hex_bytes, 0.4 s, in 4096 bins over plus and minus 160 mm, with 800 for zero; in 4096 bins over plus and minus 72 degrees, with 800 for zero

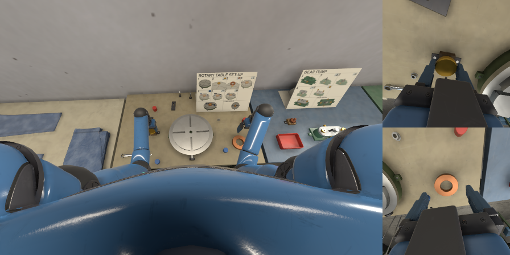R 356 751 334, 0 100 0, 100 0 5, 94. L -284 846 375, 0 100 0, 100 0 5, 52. Base. Camera 899, 0 91 42, 100 0 0

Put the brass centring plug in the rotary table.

8008008008008008000005F0A0E55E8018077328D0800800800
